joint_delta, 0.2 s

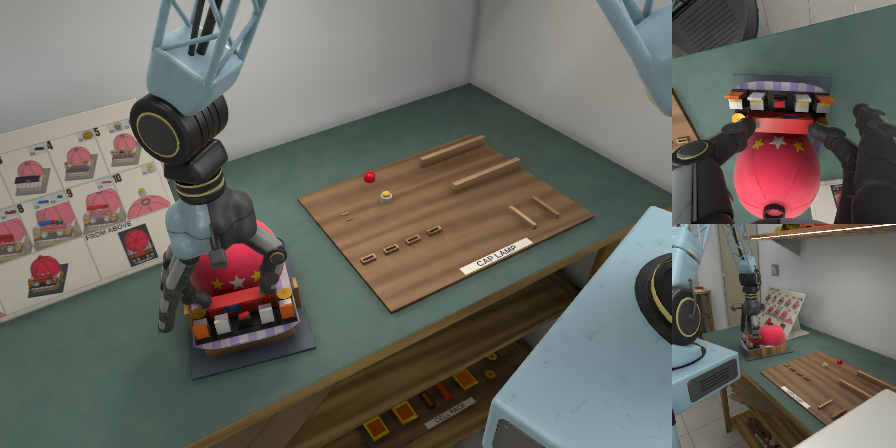R joints -26 33 -2 116 3 33 -37, 576 236 101, -4 0 -100, 52 85 -2, 71, tips 0 -50 174, 30 98 175, 0 43 175, -30 95 176. Torso joints 554. Camera 77 481 656, 56 -52 -64, -71 -70 -6

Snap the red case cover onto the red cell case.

R494518495495496497508485t500510499i500500500m500489501r500500500 T499
